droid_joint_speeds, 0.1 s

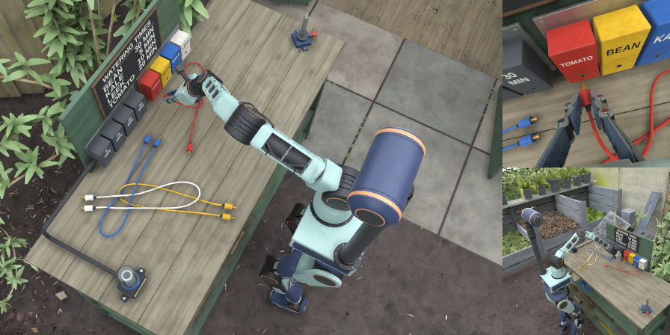R joints -10 59 -40 87 97 34 -85, 746 -152 90, 62 0 -78, 0 -100 0, 18. Torso joints 388. Base. Camera 65 707 1777, 15 -40 -90, -89 -46 6

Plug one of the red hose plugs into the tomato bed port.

[0.04, 0.08, -0.01, -0.19, -0.13, 0.02, 0.19, 1.00, 0.000, 0.000, 0.000, 0.00]
